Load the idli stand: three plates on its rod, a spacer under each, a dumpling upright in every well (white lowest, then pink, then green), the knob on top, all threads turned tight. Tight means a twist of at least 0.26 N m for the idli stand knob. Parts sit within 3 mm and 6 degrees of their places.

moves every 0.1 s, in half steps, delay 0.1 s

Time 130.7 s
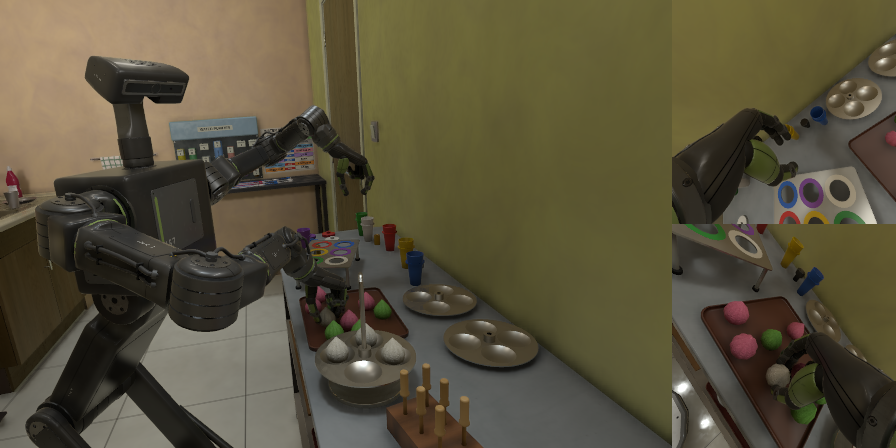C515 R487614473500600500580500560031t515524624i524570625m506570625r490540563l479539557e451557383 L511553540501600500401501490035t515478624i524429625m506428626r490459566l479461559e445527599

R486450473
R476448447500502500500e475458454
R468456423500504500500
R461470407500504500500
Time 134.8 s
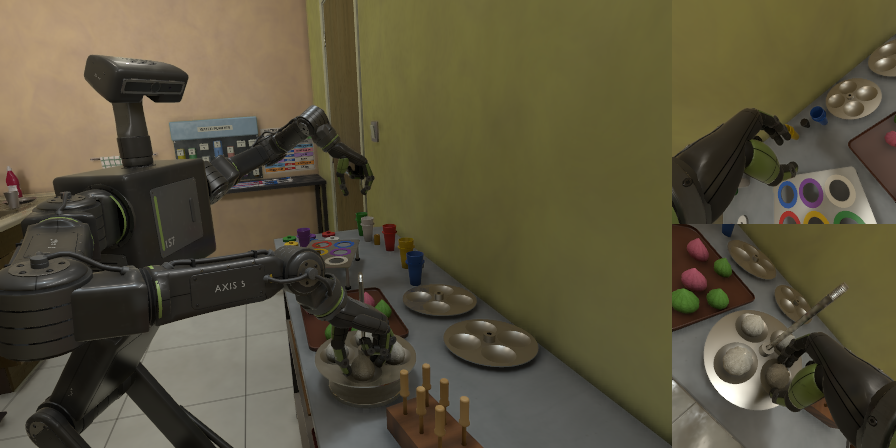C515 R504603405500600500590500544042t515519624i524576625m507575625r490540565l479539559e419545352 L511553540501600500401501490035t515478624i524429625m506428626r490459566l479461559e445527599

Rr500500501
Rr500500501
hold
R499496502 L497498501
R499482502 L492504509497504501500
R497464498 L488512519494510501500
R489442491500506500500e490472494 L482522536490518501500
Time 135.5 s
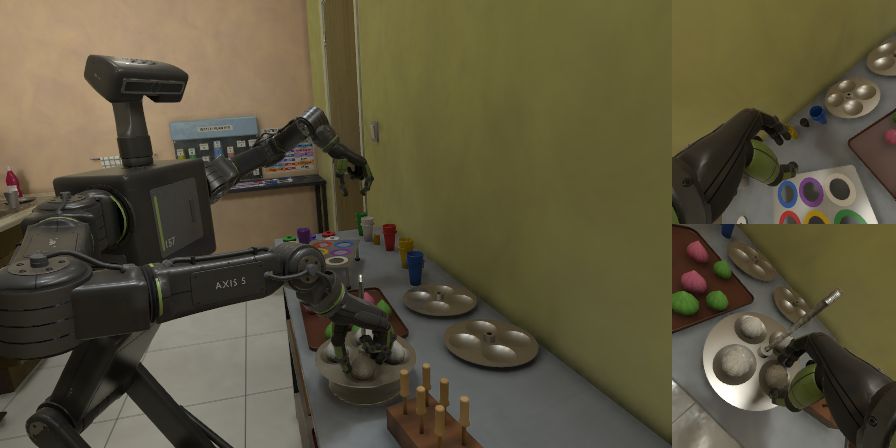C515 R504601405500600501590500544042t515518624i524576625m507575625r490540566l478539559e419545352 L511554541500600499400500492035t515478624i524429625m506428626r490459566l479461559e444528600

R479430484500514500500e480468490 L476530549487524501500
R469432471500524500500 L471534557485530502500
R460444458500532500500 L470538559485532502500
R457452452501536503500 L471540557483532504500
